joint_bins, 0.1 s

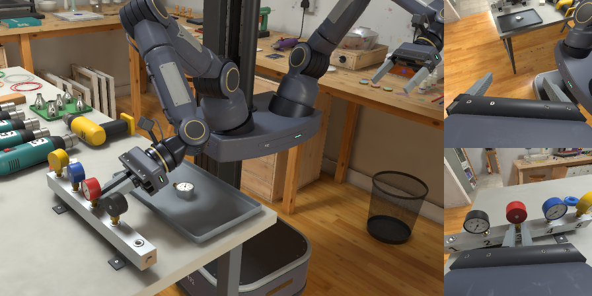R joints 71 34 39 102 54 -74 128, 352 -693 71, -3 -93 -37, -100 3 0, 11. L joints -5 25 0 86 29 77 70, 463 64 215, -14 -74 -66, -96 27 -11, 110. Torso joints 410. Camera 1061 -972 545, -70 56 -44, 61 79 5

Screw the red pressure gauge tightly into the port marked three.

121 134 127 117 137 115 126 20 128 128 128 128 128 128 128 255 128
